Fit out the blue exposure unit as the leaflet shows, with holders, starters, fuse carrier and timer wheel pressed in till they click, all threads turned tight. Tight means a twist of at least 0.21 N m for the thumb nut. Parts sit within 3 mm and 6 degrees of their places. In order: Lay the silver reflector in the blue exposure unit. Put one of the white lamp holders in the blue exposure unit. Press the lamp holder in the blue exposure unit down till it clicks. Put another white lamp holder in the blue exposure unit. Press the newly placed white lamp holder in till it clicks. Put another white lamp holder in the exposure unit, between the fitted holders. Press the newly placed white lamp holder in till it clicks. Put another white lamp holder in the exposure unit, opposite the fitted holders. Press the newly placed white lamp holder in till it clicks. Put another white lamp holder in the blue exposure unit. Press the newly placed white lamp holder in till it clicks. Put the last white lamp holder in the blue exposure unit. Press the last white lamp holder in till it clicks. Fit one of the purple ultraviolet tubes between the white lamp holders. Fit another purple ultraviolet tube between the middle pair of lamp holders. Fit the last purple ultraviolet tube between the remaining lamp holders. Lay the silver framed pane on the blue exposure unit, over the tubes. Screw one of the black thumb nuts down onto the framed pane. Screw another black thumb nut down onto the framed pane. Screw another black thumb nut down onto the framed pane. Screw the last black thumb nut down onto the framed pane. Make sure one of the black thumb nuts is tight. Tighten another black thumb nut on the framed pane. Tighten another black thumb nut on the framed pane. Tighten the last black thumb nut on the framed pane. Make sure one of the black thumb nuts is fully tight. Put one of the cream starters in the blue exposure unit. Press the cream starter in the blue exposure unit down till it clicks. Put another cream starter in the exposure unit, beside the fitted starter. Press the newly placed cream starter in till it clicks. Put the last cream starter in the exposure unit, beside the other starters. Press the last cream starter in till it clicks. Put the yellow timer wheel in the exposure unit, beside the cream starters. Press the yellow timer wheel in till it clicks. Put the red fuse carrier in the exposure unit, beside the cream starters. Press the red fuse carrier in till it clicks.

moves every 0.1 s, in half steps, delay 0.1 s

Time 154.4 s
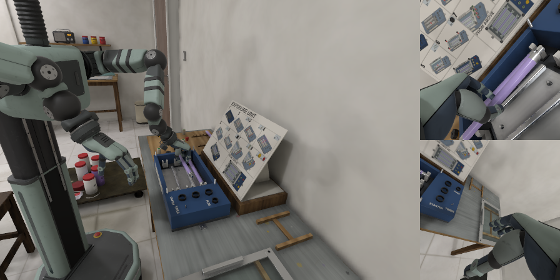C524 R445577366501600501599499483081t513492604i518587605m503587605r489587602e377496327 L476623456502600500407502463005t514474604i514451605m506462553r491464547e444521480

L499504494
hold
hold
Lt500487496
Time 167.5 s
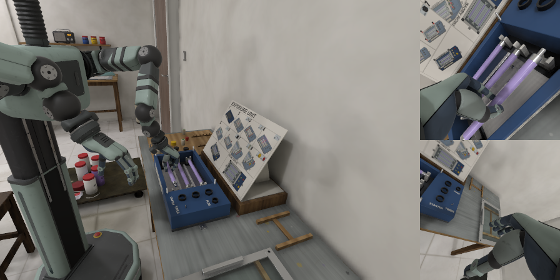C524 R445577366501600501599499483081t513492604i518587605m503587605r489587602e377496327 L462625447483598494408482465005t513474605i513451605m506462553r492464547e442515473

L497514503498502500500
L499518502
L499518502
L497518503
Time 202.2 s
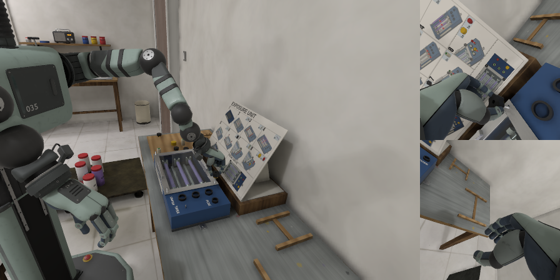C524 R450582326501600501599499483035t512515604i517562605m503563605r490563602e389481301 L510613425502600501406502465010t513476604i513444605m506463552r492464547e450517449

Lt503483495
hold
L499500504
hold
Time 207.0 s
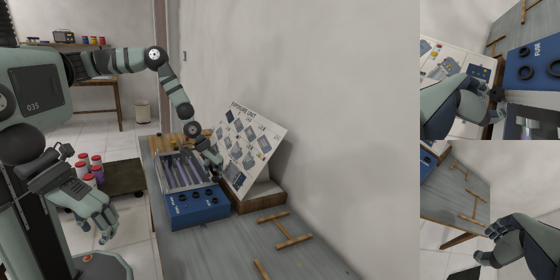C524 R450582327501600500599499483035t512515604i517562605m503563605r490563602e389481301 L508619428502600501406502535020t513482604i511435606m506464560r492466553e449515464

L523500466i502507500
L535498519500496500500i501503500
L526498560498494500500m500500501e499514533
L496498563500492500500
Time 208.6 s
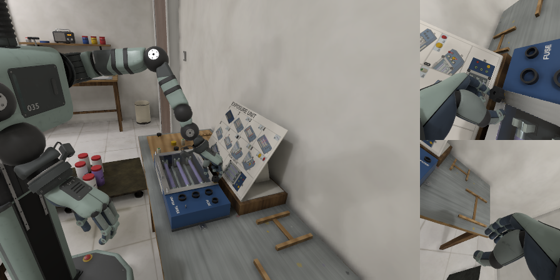C524 R450582327501600500599499483035t512515604i517562605m503563605r490563602e389481301 L508619428502600501402502518020t512482604i511435606m506464562r492466555e450516461

L529498473500496500500
L531496528500496500500
L513500567500494500500e499506539
L485500561500494500500
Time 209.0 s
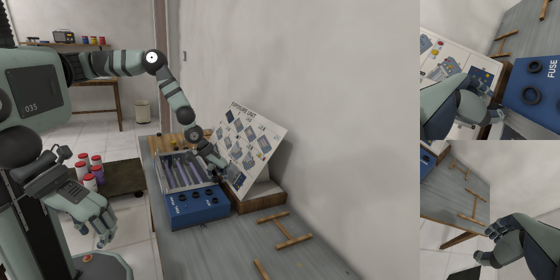C524 R449582325501600501599499483035t512515604i517562605m503563605r490563602e389481301 L513619424501600501401501514020t517484605i513439605m506464562r492466555e450518456

L466500529500494498500
L467500471500494500500
L485498436500494500500
L511498442500496500500
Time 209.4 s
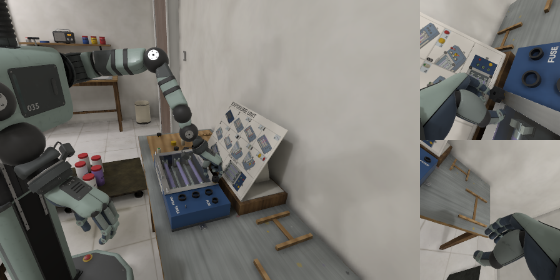C524 R450582327501600500599499483035t512515604i517562605m503563605r490563602e389481301 L508619427502600501400502509020t512482604i511435606m506464562r492466555e450517460

L530498477500496500500
L528498533500494500500
L510498570500494500500
L481498558500494500500t499499500
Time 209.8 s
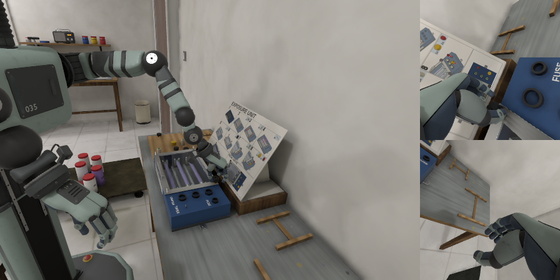C524 R449582325501600501599499483035t512515604i517562605m503563605r490563602e389481301 L513619425501600501400501505020t516484605i513439605m506464562r492466555e450519455

L462498523500494498500t495496500
L470500468500494500500t499498500
L493498434500494500500
L516498445500496500500
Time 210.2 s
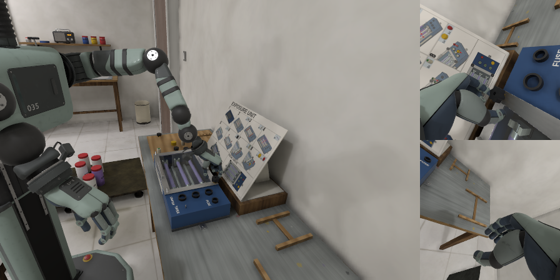C524 R450582327501600500599499483035t512515604i517562605m503563605r490563602e389481301 L508619427502600501400502500019t512482605i511436606m506464562r492466555e450517458

L531500483500496500500
L525498535500494500500
L502500569500494500500e498498546
L476498555500494500500t498500500
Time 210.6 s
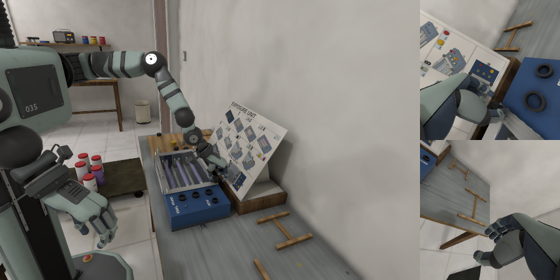C524 R449582325501600501599499483035t512515604i517562605m503563605r490563602e389481301 L513619425501600501400501496020t517484605i513439605m506464562r492466555e450520453

L462498521500494498500t495497499
L473500465500496500500
L497500433500494500500t500499500
L522498446500494500500
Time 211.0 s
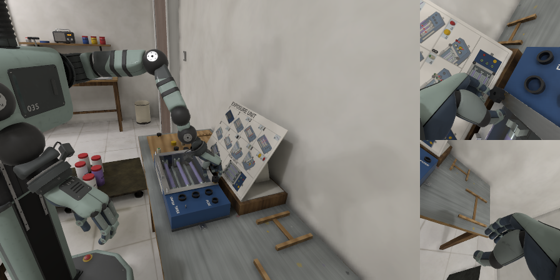C524 R449582327501600500599499483035t512515604i517562605m503563605r490563602e389481301 L508620427502600501400502491020t512482604i511436606m506464562r492466555e450518457

L533500484500496500500
L521498538500494500500
L496498571500494500500
L471498554500494500500
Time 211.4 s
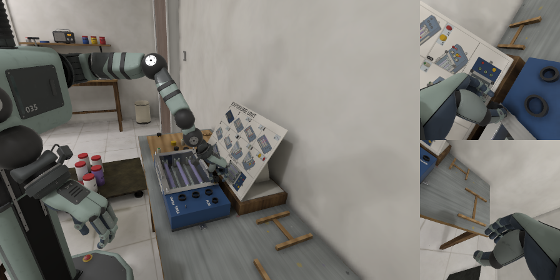C524 R449583325501600501599499483035t512515604i517562605m503563605r490563602e388481301 L513620425501600501401501487020t517484605i513439605m506464562r492466555e450521452

L459498518500494500500t494497499
L475500463500496500500t498498499
L503500434500494500500
L527498449500494500500
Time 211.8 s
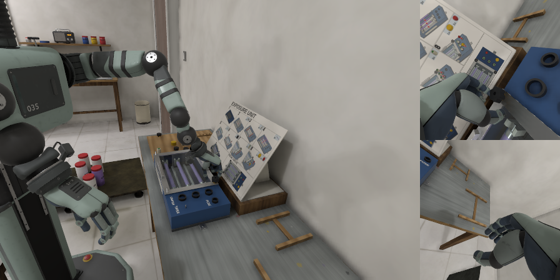C524 R449582327501600500599499483035t512515604i517562605m503563605r490563602e389481301 L508620426502600501402502483019t512482604i511436606m506464562r492466555e450519454

L535500490500496500500
L518498541500496500500
L489498568500494500500t500501500
L467498553500494498500e501488541
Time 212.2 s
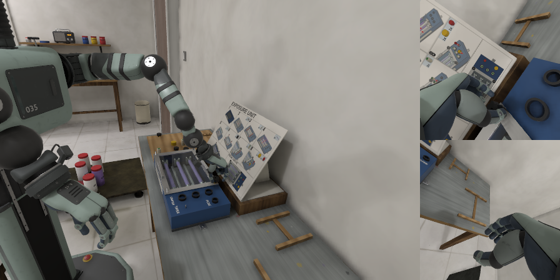C524 R449583325501600501599499483035t512515604i517562605m503563605r490563602e388481301 L513620425501600501402501479020t516484604i513439605m506464562r492466555e450522450

L460498513500494498500t496497500e500494516
L479500462500494500500
L509500432500494500500
L530500452500494500500
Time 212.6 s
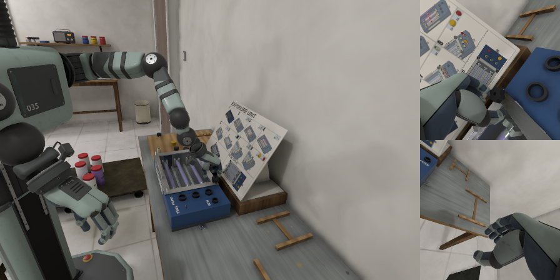C524 R449582327501600500599499483035t512515604i517562605m503563605r490563602e389481301 L508620426502600501403502474020t512482604i511436606m506464562r492466555e450521453

L535498490500496500500
L516496543500494500500
L485498569498494500500
L464498547500494500500
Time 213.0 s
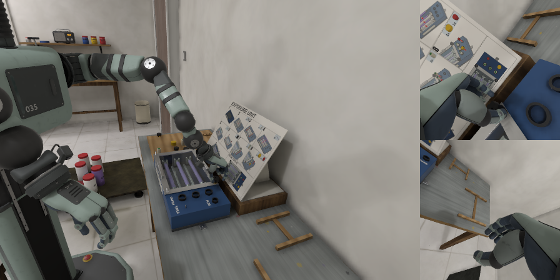C524 R449583325501600501599499483035t512515604i517562605m503563605r490563602e389481301 L513620426501600501405501470020t516484605i513439605m506464562r492466555e450524448

L458498514
L470500493500498500500
hold
hold
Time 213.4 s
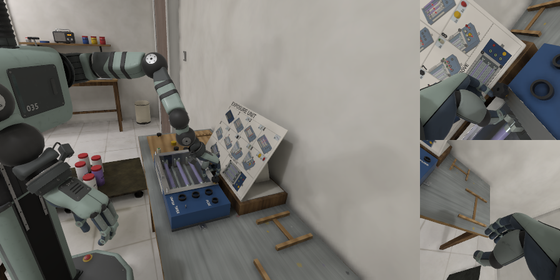C524 R449582326501600500599499483035t512515604i517562605m503563605r490563602e389481301 L506620430501600501405502467018t512482605i513439605m506464562r492466555e450521453

hold
L509498469500498500500
L523498441500494500500
L535498455498494499500
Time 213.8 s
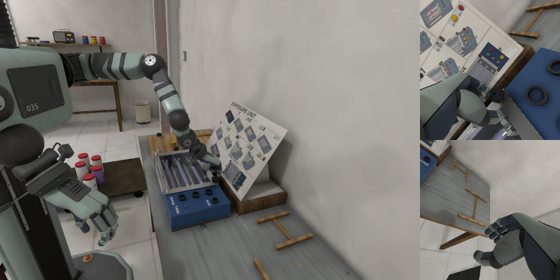C524 R449582326501600500599499483035t512515604i517562605m503563605r490563602e389481301 L508620426501600502406502466020t512482605i511436606m506464562r492466555e450522450

L536500496500496500500
L512500542500494500500
L480498566500494498500
L459498546500494498500
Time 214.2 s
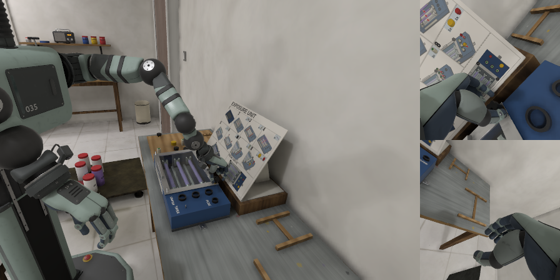C524 R450583325501600501599499483035t512515604i517562605m503563605r490563602e389481301 L513620426501600501408501462020t516484605i513439605m506464562r492466555e450525446

L459498508500494500500
L486498458500494500500
L518500436500494500500
L538500458500496500500
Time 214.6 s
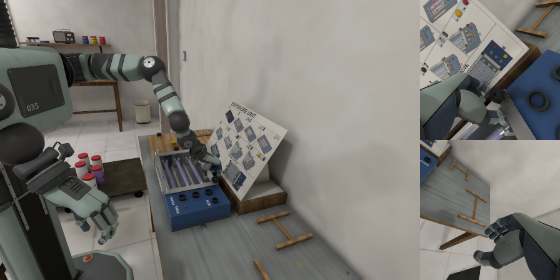C524 R449582327501600500599499483035t512515604i517562605m503563605r490563602e389481301 L508620426502600501410502457020t512482605i512436606m506464562r492466555e450523448

L536500498500496500500
L506498546500494500500
L472498566498494500500e511484557
L456496541500494500500
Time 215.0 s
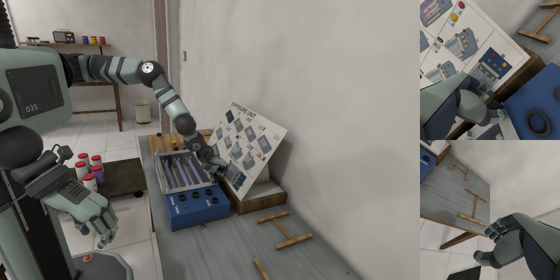C524 R450583325501600501599499483035t512515604i517562605m503563605r490563602e389481301 L512620426501600501411501454020t516484605i513439605m506464562r492466555e450527444

L459498501500494500500
L492500457500494500500
L525500439500494500500
L540498462500496500500
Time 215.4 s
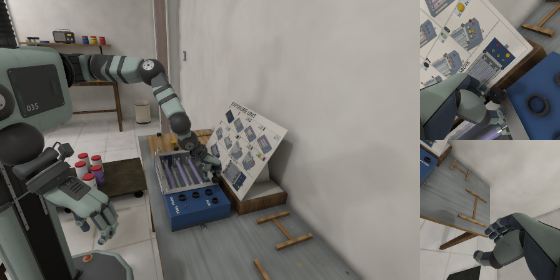C524 R449582326501600500599499483035t512515604i517562605m503563605r490563602e389481301 L508620425501600501414502449020t512482605i512436606m506464562r492466555e450526445

L536498504500496500500
L503498549500494498500
L468498565498494499500
L453498538500494500500
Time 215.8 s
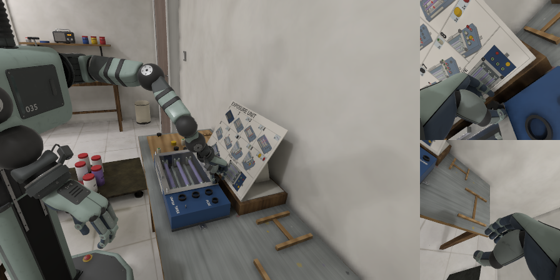C524 R450583325501600501599499483035t512515604i517562605m503563605r490563602e389481301 L512620426501600501416502446020t516484605i513439605m506464562r492466555e449529442

L460498497500494500500
L494500454500494500500
L530500442502494500500
L542500468500496500500
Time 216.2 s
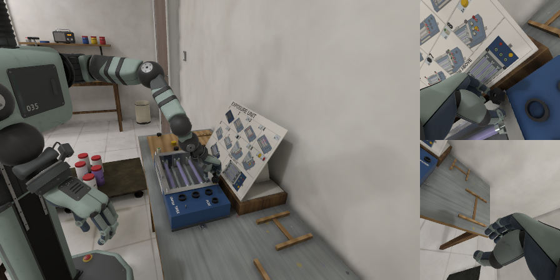C524 R449582326501600500599499483035t512515604i517562605m503563605r490563602e389481301 L508620425501600501419502442020t512482605i512436606m506464562r492466555e449527443

L533500509498496500500
L501498547500494500500
L463496562500494500500
L450496534500494498500
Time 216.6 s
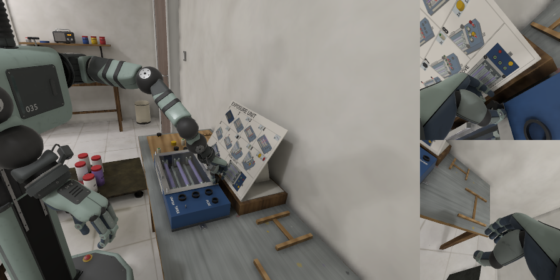C524 R450582325501600501599499483035t512515604i517562605m503563605r490563602e389481301 L512620427501600501421501439020t516484605i513439605m506464562r492466555e448531439

L460498495500494500500
L498500455500494500500
L532500443500494500500
L528498454
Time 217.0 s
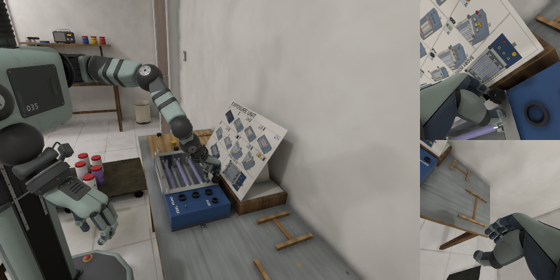C524 R449582326501600500599499483035t512515604i517562605m503563605r490563602e389481301 L508620425501600502424502435020t512482605i511436606m506464562r492466555e449529440

Li501505500
hold
Li500501500
hold
